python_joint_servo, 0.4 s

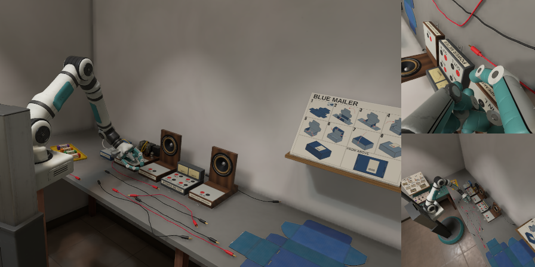R joints -1 45 110 -73 57 25, 550 -195 108, 2 -80 -60, 81 36 -46, 27, tips 0 24 110, 16 -5 146, -16 -18 81, -9 13 146, -16 -5 147. Torso joints 704. Base. Camera -771 -934 787, 91 29 -30, 33 -94 9
arm.servo_j([-0.010, 0.792, 1.914, -1.271, 0.987, 0.431])
arm.gripper.move(0.027)
arm.move_thumb(0.000, 0.024, 0.110)
arm.move_index(0.016, -0.005, 0.146)
arm.move_middle(-0.016, -0.018, 0.081)
arm.move_ring(-0.009, 0.013, 0.146)
arm.move_little(-0.016, -0.005, 0.147)
torso.move(0.704)
base.move(0.000, 0.000, 0.000)

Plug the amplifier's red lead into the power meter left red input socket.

arm.servo_j([0.020, 0.889, 1.915, -1.423, 0.971, 0.293])
arm.move_thumb(0.000, 0.028, 0.100)
arm.move_middle(-0.012, -0.017, 0.093)
arm.move_little(-0.015, -0.005, 0.147)
